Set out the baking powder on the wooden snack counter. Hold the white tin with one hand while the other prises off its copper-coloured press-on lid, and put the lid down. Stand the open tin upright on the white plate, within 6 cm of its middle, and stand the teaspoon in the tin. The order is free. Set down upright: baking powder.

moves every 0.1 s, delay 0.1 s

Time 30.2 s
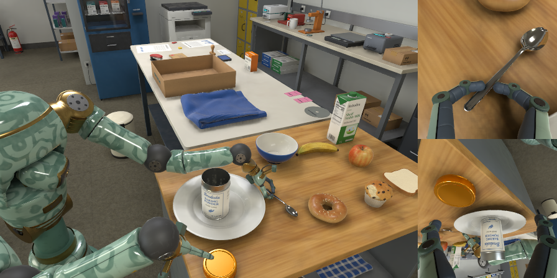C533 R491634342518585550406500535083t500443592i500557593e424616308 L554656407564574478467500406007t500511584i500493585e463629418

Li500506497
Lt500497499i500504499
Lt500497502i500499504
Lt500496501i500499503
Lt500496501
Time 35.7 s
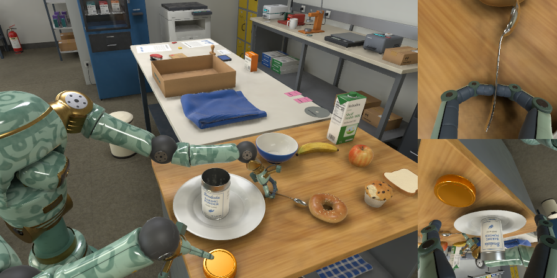C533 R491634342518585550406500535083t500443592i500557593e424616308 L556657408558577474459500409000t500510580i500502580e467621420

Lt500496501
Lt500496499i500510493
Lt500491496i500514489
hold
Lt500490495
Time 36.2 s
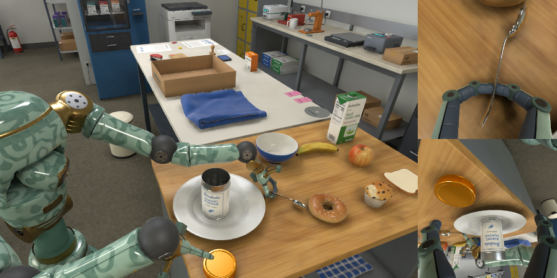C533 R491634342518585550406500535083t500443592i500557593e424616308 L556657408558577474459500409000t500510583i500502583e467621420

hold
Lt500490494i500515487
hold
L496498500
hold
hold
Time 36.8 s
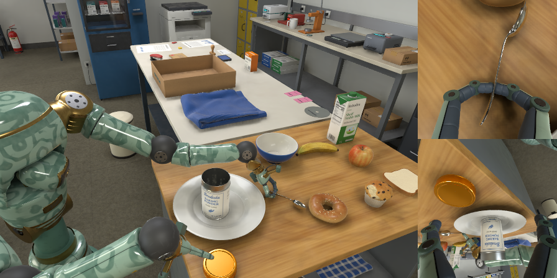C533 R491634342518585550406500535083t500443592i500557593e424616308 L556657408558577474459500409000t500510584i500502584e467622420

L498497499
L498490499t500493496i500511491
L497480500t500495497i500508494
L495469501t500496499i500506496
L493459502t500497499i500504497
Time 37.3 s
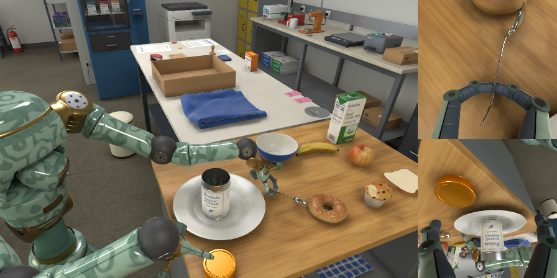C533 R491634342518585550406500535083t500443592i500557593e424616308 L556651408558577474459500409000t500511584i500502584e467622420

L491452502t500497499i500503498
L490449502500501499500
L486447499499504498500
L481447494499508496500
L474450488498514493500
